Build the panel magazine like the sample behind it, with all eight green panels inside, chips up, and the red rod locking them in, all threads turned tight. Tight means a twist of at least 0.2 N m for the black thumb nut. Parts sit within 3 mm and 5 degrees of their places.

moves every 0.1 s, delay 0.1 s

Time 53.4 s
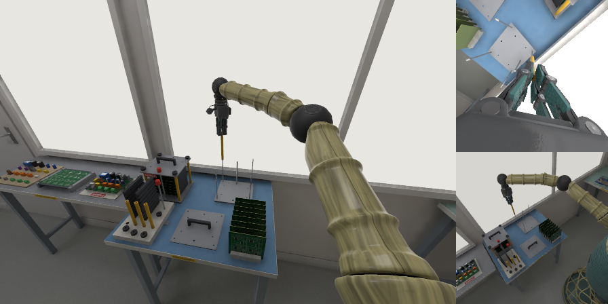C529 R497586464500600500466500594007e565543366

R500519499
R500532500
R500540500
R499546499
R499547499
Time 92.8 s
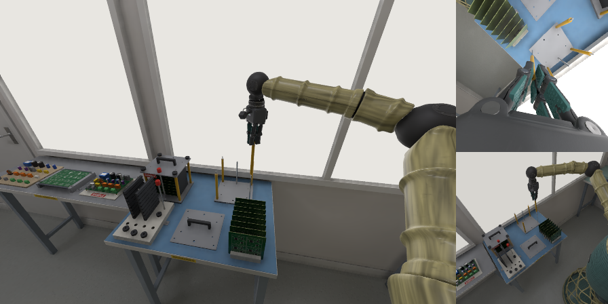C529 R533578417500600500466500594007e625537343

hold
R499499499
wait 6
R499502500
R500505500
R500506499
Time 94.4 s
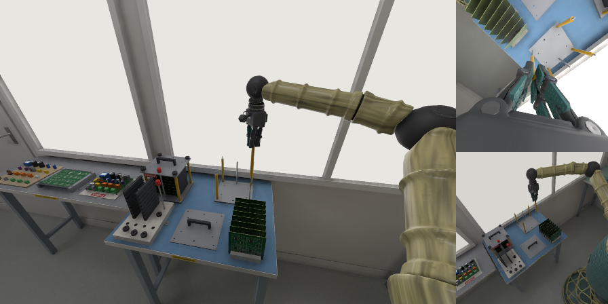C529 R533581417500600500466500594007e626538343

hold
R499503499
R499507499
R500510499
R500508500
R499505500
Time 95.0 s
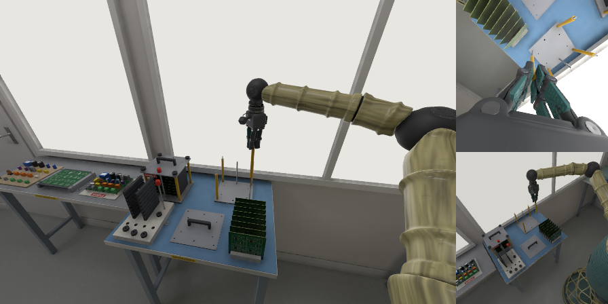C529 R533584417500600500466500594007e626539343

hold
hold
R499509499
R499520499
R500537500
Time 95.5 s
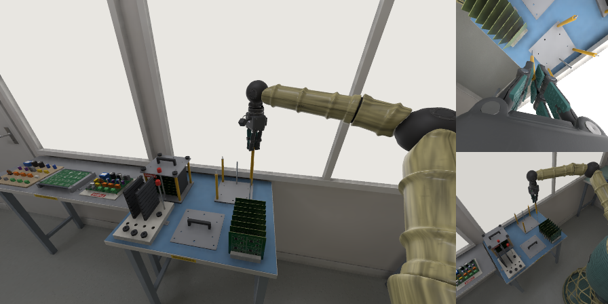C529 R533585417500600500466500594007e627539343

R500553502e506522504
R501548501e505521504
R500544498e505519503
R499545498
R498545499
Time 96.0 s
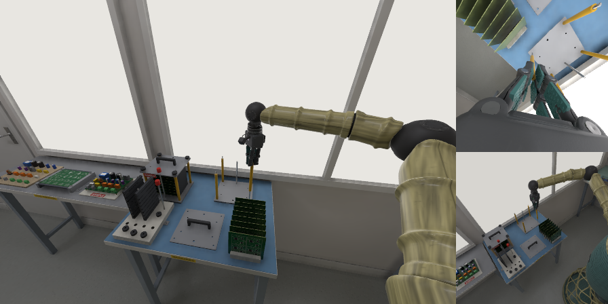C529 R533607417500600500466500594007e629548345

R499538500
R499528499
R499516499
R499509499
R499504499
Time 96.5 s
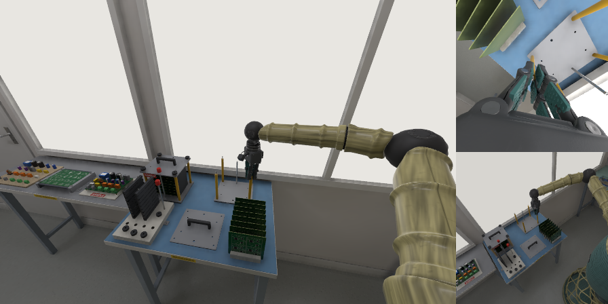C529 R533626417500600500466500594007e629555346

hold
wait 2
R499500499
R499501499
hold
hold
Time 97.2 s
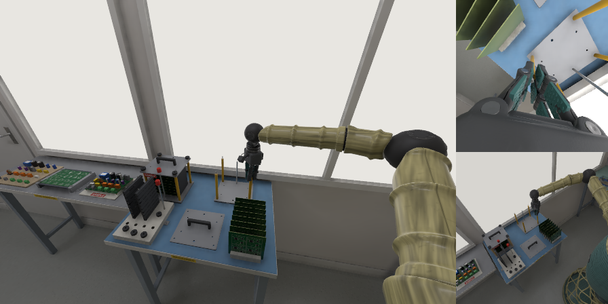C529 R533627417500600500466500594007e629555346

hold
R499500499
R499501499
hold
R499502499
hold
hold
R499502499500500500521
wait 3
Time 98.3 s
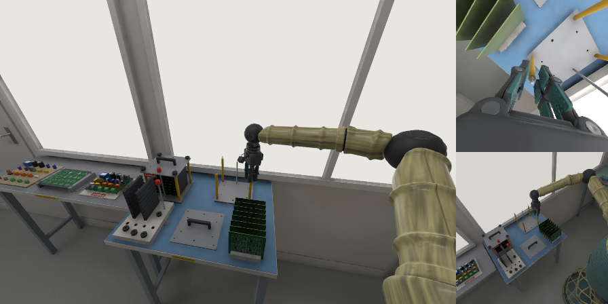C529 R533628417500600500466500594027e629555347

hold
hold
R499494500
R498486500
R493477499500498500500
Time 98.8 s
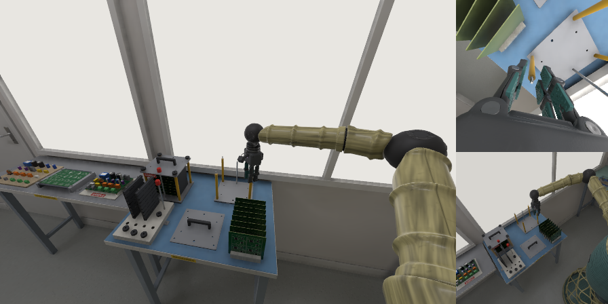C529 R533626417500600500466500594028e629555346

R485471497500496500500
R470472495500493500508
R453480494500489500500e470490516
R441488492500486500500e461493521
R438494492500486500500e457492521
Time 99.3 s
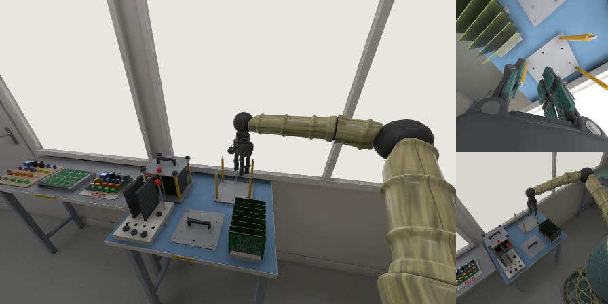C529 R518614415500600500454500589036e621549350

R438494491500486500500e455493520
R438494490500485500500
R437495491500485500500
R437495491500486501500
R437494491501486501500
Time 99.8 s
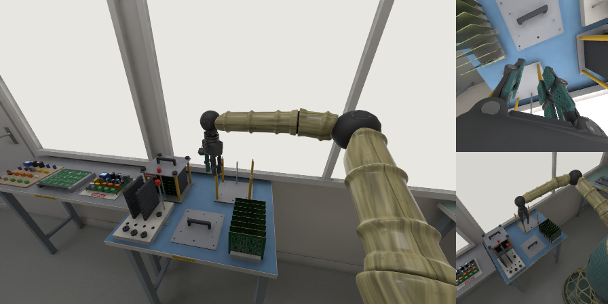C529 R485611411501600499432501573036e596546361

R438494491501485501500
R439495491500485501500
R439495491500486500500
R438495491500486500500e444505506
R438495491501486501500e445504503
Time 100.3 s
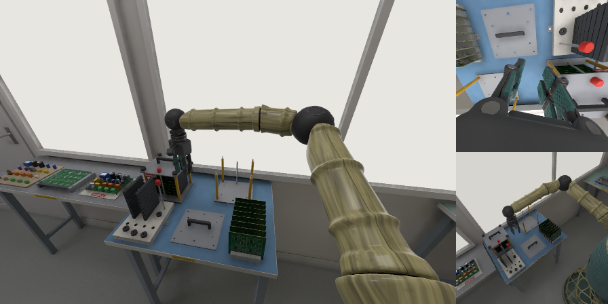C529 R451608407501600499415501552036e567544367

R438495491501485501500e443503500
R439494492501485501500
R439495492500486501500
R440495492500486500500
R453499493501489500500
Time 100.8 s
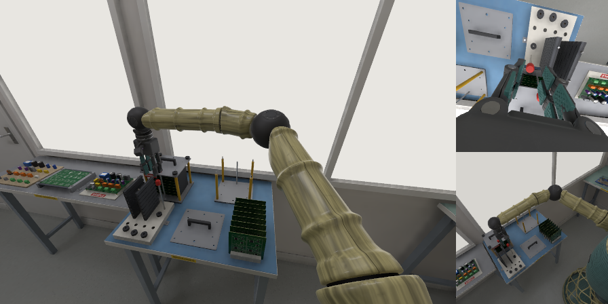C529 R418606403500600499404500528036e536546366

R473505496501494501500
R491506499501498501500
hold
hold
hold
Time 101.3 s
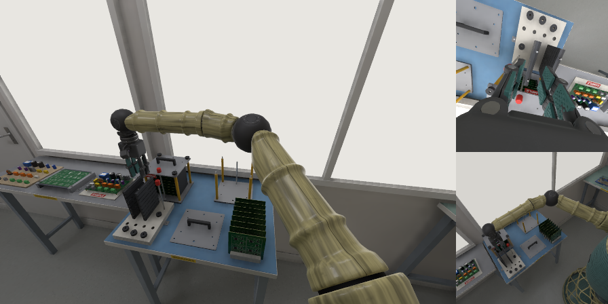C529 R408607401500600500402500519036e522549364

hold
hold
hold
R501500500
hold
hold
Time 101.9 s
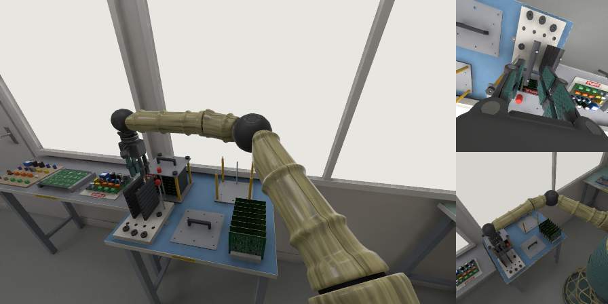C529 R408607401500600500402500520036e522549364

R499500500
R499501499
R500508499500499500500
R501515500
R501521500
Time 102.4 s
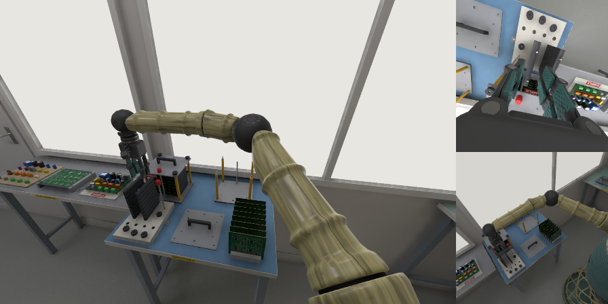C529 R408608401500600500402500519036e523549365

R501524500
R501526500
R500524500
R500520500
R500516499
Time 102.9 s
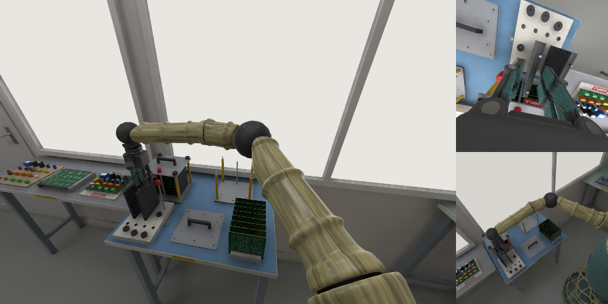C529 R408621401500600500402500519036e523555366

R500508499
hold
R500499500
R500500500500500500464
hold
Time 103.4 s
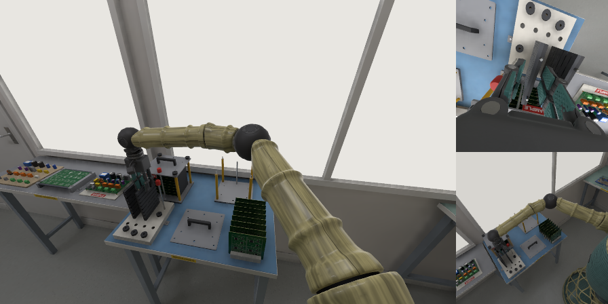C529 R408625401500600500402500519036e523557367

hold
hold
hold
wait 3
R500490499
R500479499
